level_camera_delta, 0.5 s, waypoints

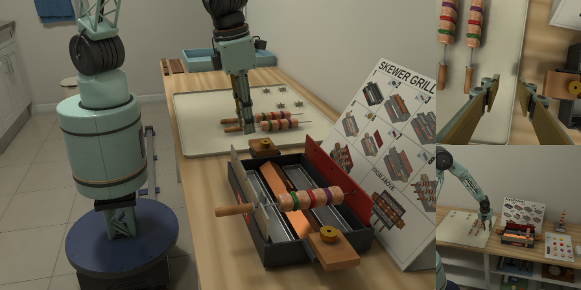R 67 396 917, 16 99 3, 18 0 -98, 40. Base. Camera 482, -1 45 89, 100 3 0

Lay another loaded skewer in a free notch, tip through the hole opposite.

R500499502500500500500 B502589500
